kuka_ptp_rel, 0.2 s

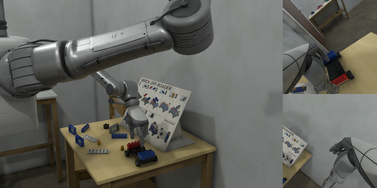R joints 90 66 -39 95 -102 103 -135, 595 -224 537, 0 0 -100, 100 0 0, 104, tips 9 -10 133, 25 112 135, 7 113 135, -11 113 131. L joints 77 40 -92 108 87 -34 -15, 544 -30 75, 0 1 -100, 9 100 1, 53, tips 11 -3 134, 16 -98 135, 6 -47 80, -11 -43 71. Torso joints 711. Base. Camera -83 -928 566, 57 78 -25, 81 -59 0

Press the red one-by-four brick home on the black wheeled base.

L: PTP_REL {A1 0.10, A2 -0.04, A3 0.08, A4 0.01, A5 0.06, A6 -0.08, A7 0.08}
L: GRIP(52.6)
